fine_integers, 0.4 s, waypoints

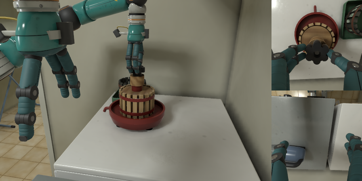R 435 -62 251, 0 0 -100, 0 100 0, 126, tips 0 -75 146, 12 74 147, -12 74 147. L 531 371 216, 0 0 -100, 20 98 0, 46, tips 0 31 146, 12 -32 147, -12 -32 147. Base. Camera 605 -362 394, -10 93 -34, 99 10 0
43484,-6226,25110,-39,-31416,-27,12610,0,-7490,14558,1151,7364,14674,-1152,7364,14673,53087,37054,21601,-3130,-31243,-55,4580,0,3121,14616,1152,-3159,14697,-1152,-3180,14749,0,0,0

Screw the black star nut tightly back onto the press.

43493,-6203,25106,-38,-31415,-24,12610,0,-7487,14559,1151,7361,14675,-1152,7361,14675,53091,37101,21544,-6664,-30672,-48,2724,0,-341,13000,1151,-200,13651,-1152,-169,13656,-25,36,4
